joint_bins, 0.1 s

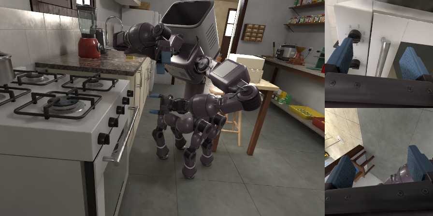R joints 149 25 -69 87 -104 72 129, 687 272 1018, 34 51 -79, -40 -68 -62, 93. L joints 74 87 -65 139 -68 -32 -144, 608 130 773, 61 -79 -4, -2 3 -100, 84. Torso joints 16. Camera 1291 875 1168, -66 -64 -38, -72 69 9

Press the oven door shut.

128 128 128 128 128 128 128 251 128 128 128 128 128 128 128 255 128
